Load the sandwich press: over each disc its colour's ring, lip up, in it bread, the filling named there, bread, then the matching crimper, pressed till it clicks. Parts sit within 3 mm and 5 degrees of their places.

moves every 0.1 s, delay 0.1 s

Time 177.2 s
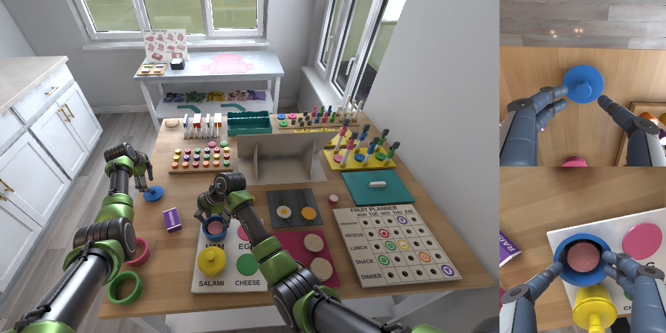C545 R464686365500600500600500491060t500462646i512538647m488539647e525644288 L390686411500600500500500600044t500531645i512470647m488470647e417621311

hold
hold
Rt500499500
hold
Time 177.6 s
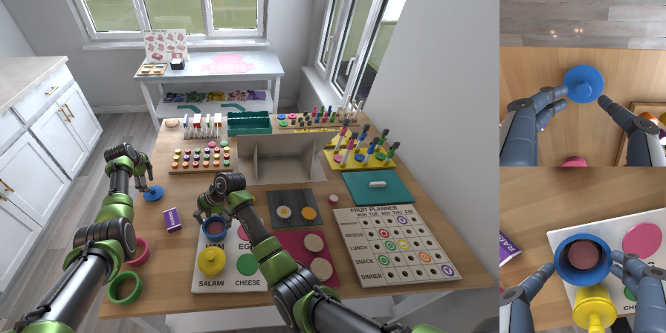C545 R464686365500600500600500491081t500450646i512549647m488549647e525644289 L390686411500600500500500600044t500531645i512470647m488470647e417621311

hold
R503494498
R508489498500501500500
R522486496500503500500
R539488494500505500500i500501500m500501500
R553492492500507500500
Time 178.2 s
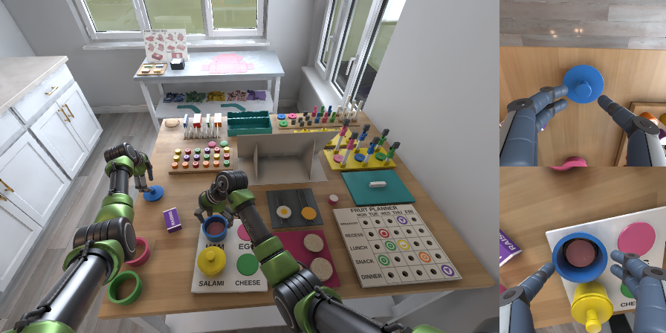C545 R467683364500600500600500490081t500450646i512549647m488549647e527645288 L390686411500600500500500600044t500531645i512470647m488470647e417621311

R561495491500509500500
R564498491499509500500
R565499491499509500500
R565499491499509499500
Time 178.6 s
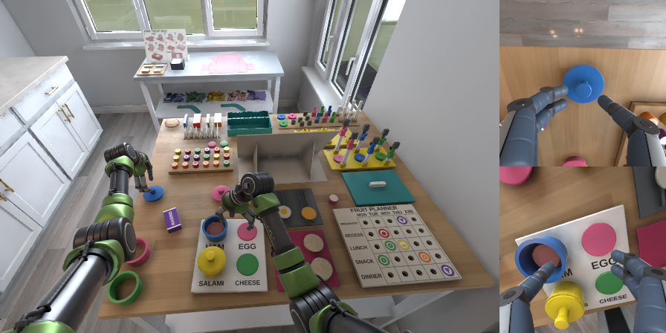C545 R487681361499600500598501480082t500450646i512549647m488549647e536651281 L390686411500600500500500600044t500531645i512470647m488470647e417621311

R565500491500510499500
R565500491500510499500
R565500490500509499500
R565499490500509499500
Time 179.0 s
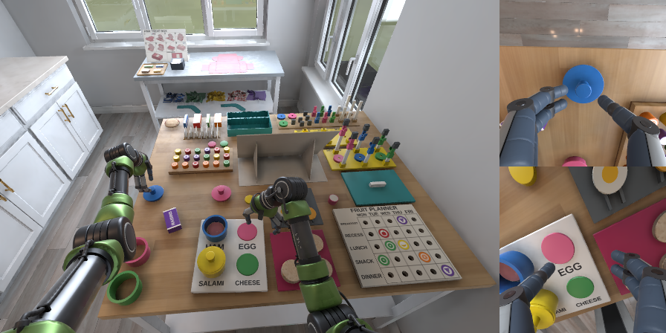C545 R511681358500600500595500468082t500450646i512549647m488549647e545655273 L390686411500600500500500600044t500531645i512470647m488470647e417621311

R565499491500509500500
R565500491500509500500
R563501491500509499500
R559504492500509499500
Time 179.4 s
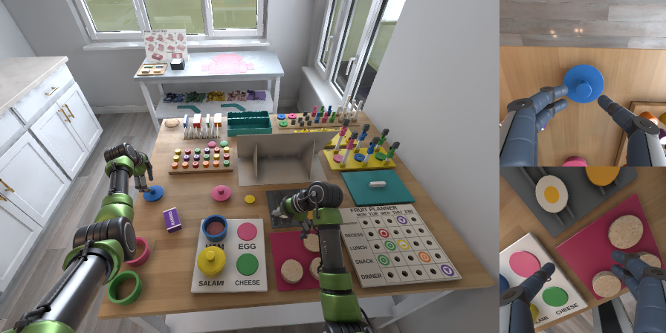C545 R535681355499600500591501458082t500450646i512549647m488549647e551656267 L390686411500600500500500600044t500531645i512470647m488470647e417621311

R552507493499508499500
R538510494
R523510496500503499500
R510507498
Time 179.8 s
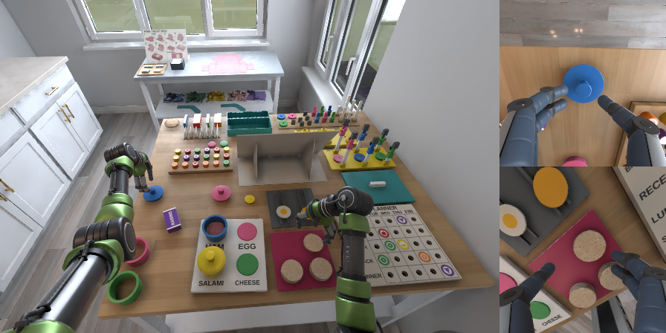C545 R554684353500600499586500449082t500450646i512549647m488549647e555657264 L390686411500600500500500600044t500531645i512470647m488470647e417621311

hold
hold
hold
hold
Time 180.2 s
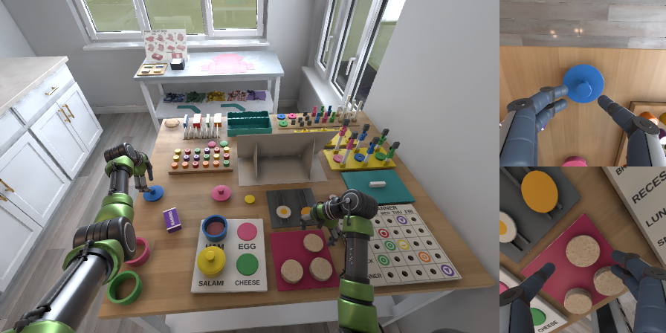C545 R556686353500600500585500448082t500450646i512549647m488549647e555657263 L390686411500600500500500600044t500531645i512470647m488470647e417621311

hold
hold
R500500499
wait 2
R500503499
R500508498
R500516498500501501500
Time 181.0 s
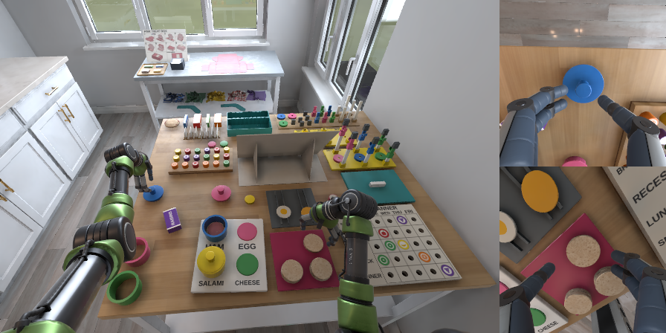C545 R556686353500600500585500448082t500450646i512549647m488549647e555657263 L390686411500600500500500600044t500531645i512470647m488470647e417621311

R500522498
R501526499
R501527499
R500522499
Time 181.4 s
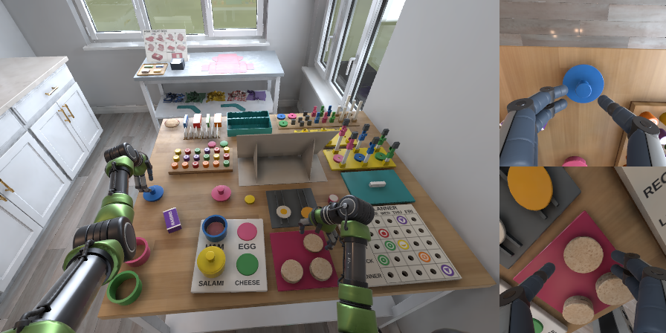C545 R556693353500600500585500447082t500450646i512549647m488549647e555658261 L390686411500600500500500600044t500531645i512470647m488470647e417621311

R500515499
R500507499
hold
hold
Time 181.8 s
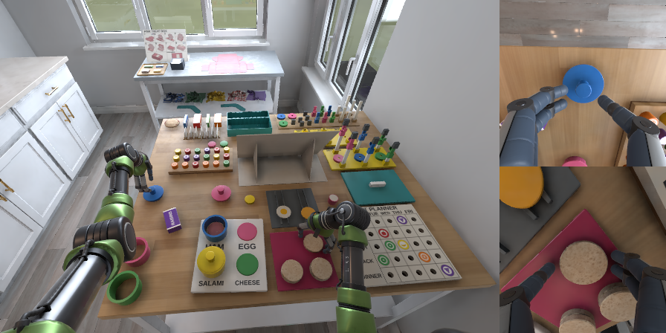C545 R556700353500600500585500447082t500450646i512549647m488549647e554658259 L390686411500600500500500600044t500531645i512470647m488470647e417621311

Rt500504500i500496500m500496500
Rt500512500i500488500m500488500
Rm500488500
Rt500512500i500488500m500488500
Rt500501500i500499500m500499500
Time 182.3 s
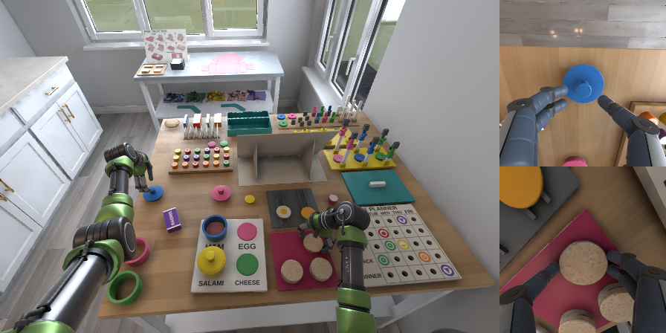C545 R556700353500600500585500447067t500458646i512542647m488542647e554658259 L390686411500600500500500600044t500531645i512470647m488470647e417621311

Rt500504500i500498500m500498500
Rt500505499i500497499m500497499
Rt500506499m500496500
Ri500496500m500495500
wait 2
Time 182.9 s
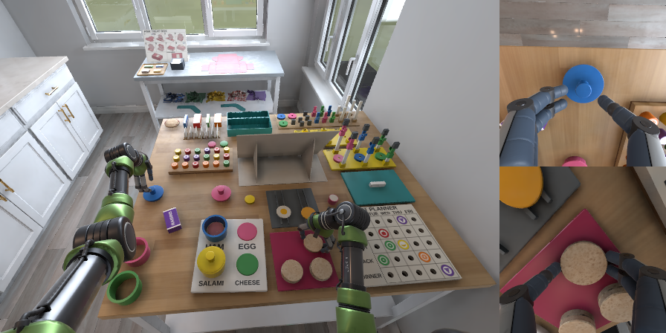C545 R556700353500600500585500447064t500460645i512541646m488541647e554658259 L390686411500600500500500600044t500531645i512470647m488470647e417621311

R500495499
R499488499
R491477500500499500500
R481470502500497500500
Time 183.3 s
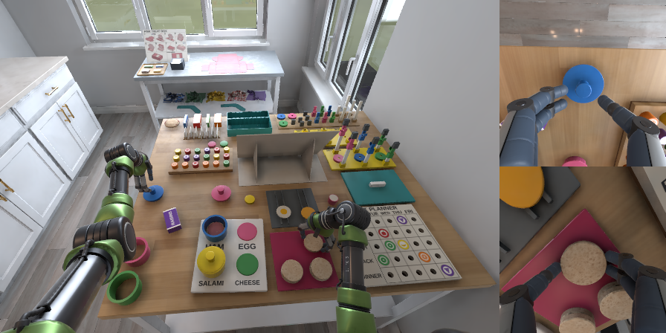C545 R556698352500600500585500447063t500460645i512540647m488540647e554658259 L390686411500600500500500600044t500531645i512470647m488470647e417621311

R467471503500495500500t500505500i500496500m500495500
R455476505501493500500
R447484505500492500500
R443489506500492501500
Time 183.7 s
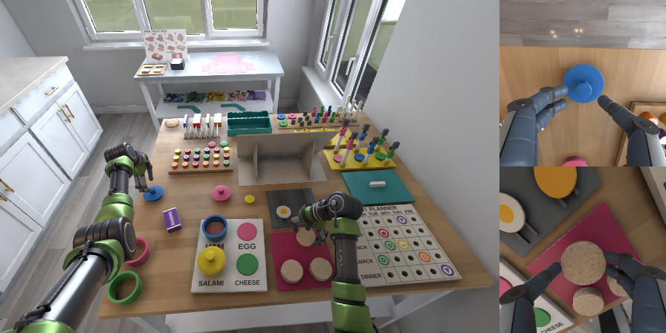C545 R545689354500600500588500452062t500461645i512540647m488540647e553657262 L390686411500600500500500600044t500531645i512470647m488470647e417621311

R441491507500492501500
R440492507500491501500
R440493507500491500500
R440493506501491501500
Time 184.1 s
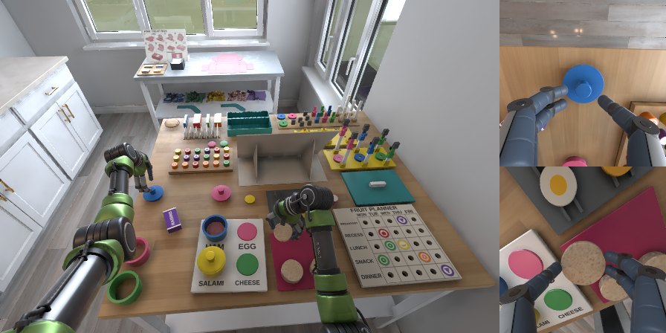C545 R524685357500600500592500462061t500461646i512539647m488539647e549656268 L390686411500600500500500600044t500531645i512470647m488470647e417621311

R440492506501491501500t500505499i500496499m500495499
R441493506500491501500
R441493506500491500500
R441493507500491501500
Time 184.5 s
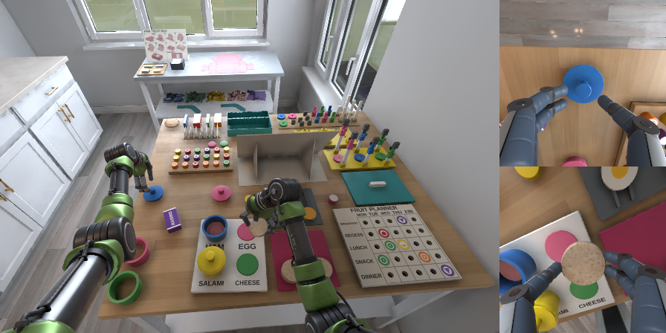C545 R502683359500600500596500473060t500462645i512538646m488538647e542653275 L390686411500600500500500600044t500531645i512470647m488470647e417621311

R440492506501491501500
R441492506501491501500
R445493505501492501500
R452494505500493501500
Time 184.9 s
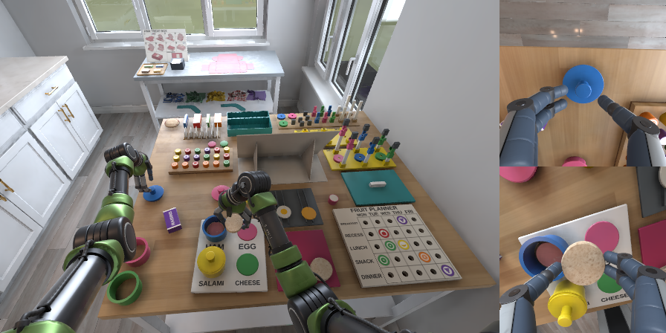C545 R483681362500600500598500482059t500462645i512538646m488538647e533649283 L390686411500600500500500600044t500531645i512470647m488470647e417621311

R465495504500495501500
R477496502500496500500
R489497500
hold
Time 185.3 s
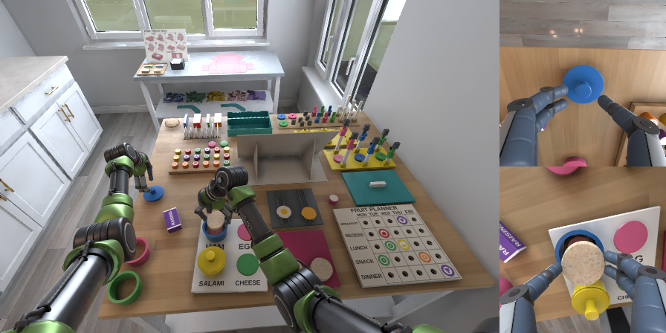C545 R465679364500600500600500491059t500462645i512538646m488538646e525643289 L390686411500600500500500600044t500531645i512470647m488470647e418621311

hold
hold
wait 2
R502500500
hold
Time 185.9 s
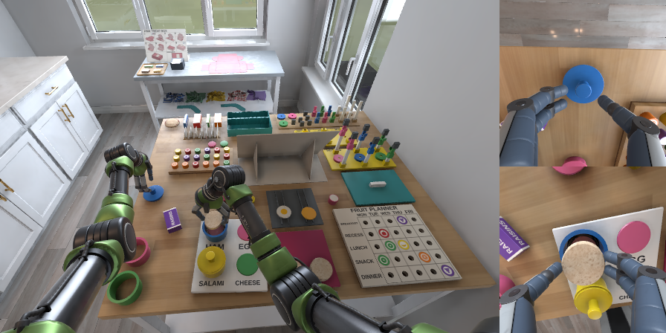C545 R464679364500600500600500492058t500462645i512538646m488538646e525643289 L390686411500600500500500600044t500531645i512470647m488470647e417621311

hold
hold
R501503498
R501508498
R501514498
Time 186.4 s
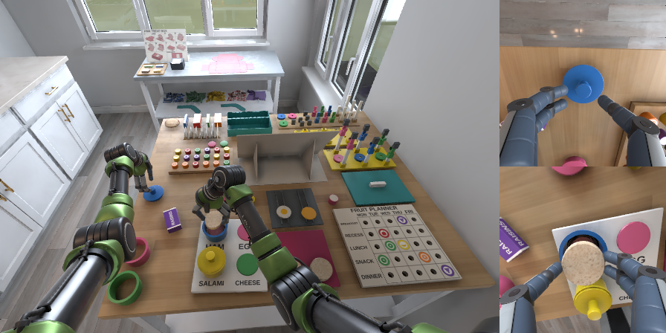C545 R464679364500600500600500492058t500462645i512538646m488538646e525643289 L390686411500600500500500600044t500531645i512470647m488470647e417621311

R501516499
R501515499
R501511499
R501506499
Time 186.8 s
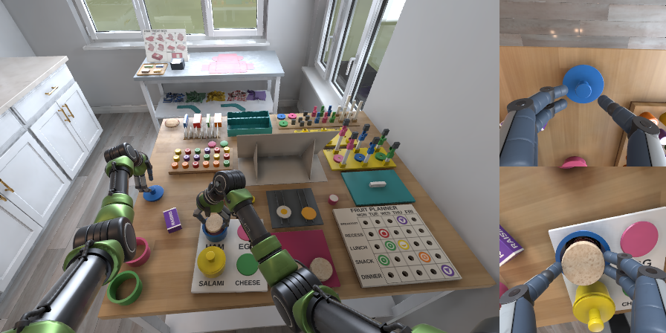C545 R464685364500600500600500492058t500462645i512538646m488538646e525644289 L390686411500600500500500600044t500531645i512470647m488470647e417621311

Rt500504500i500497500
Rt500501500i500499500m500499500
Rt500499500i500501500m500501500
Rt500498500i500502500m500502500
Rt500496500i500504500m500504500
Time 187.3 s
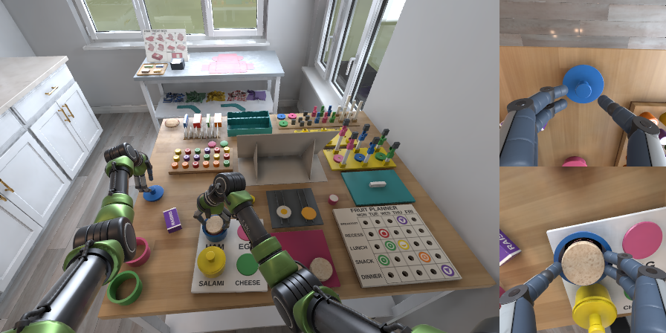C545 R464686364500600500600500492060t500461645i512539646m488539646e525644288 L390686411500600500500500600044t500531645i512470647m488470647e417621311

Rt500495500i500505500m500505500
Rt500488500i500512500m500512500
Rt500487500i500513500m500512500
hold
